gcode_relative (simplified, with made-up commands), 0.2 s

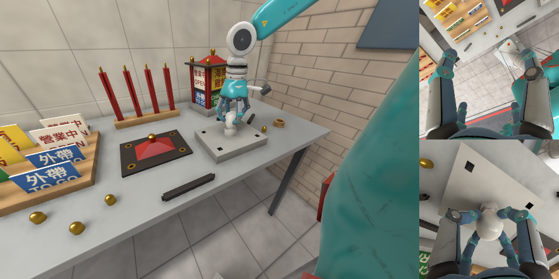R 389 -416 95, 1 0 -100, 50 87 1, 39, tips 0 -26 122, 26 0 122, 0 26 122, -25 0 122. L 400 127 539, 1 0 -100, 0 -100 0, 126, tips 0 73 123, 73 0 123, 0 -73 123, -73 0 123. Base. Head -45 35. Camera 140 -62 306, 58 -58 -58, -71 -71 0

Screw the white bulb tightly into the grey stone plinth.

T1 G91 G1 X0.0 Y0.0 Z0.0 A0.0 B0.0 C0.0 S25.6
T1 M100 (thumb) 0.0 -8.1 3.0
T1 M100 (index) 15.1 0.0 5.1
T1 M100 (middle) 0.0 14.1 5.0
T1 M100 (ring) -13.0 0.0 5.0
